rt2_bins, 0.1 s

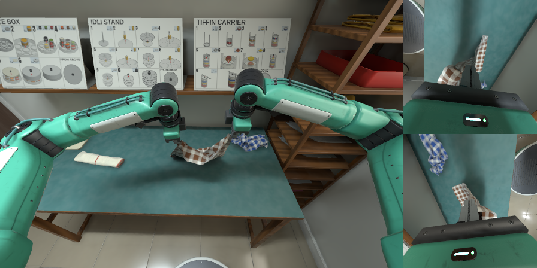R 535 -122 1110, 24 -1 -97, -97 1 -24, 2. L 540 98 1074, 25 -1 -97, 96 12 24, 2. Base. Head 0 42. Camera 140 0 1467, 74 0 -67, 0 -100 0

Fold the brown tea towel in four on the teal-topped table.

0 123 128 140 129 129 127 254 122 131 139 131 129 119 255 128 128 128 128 128
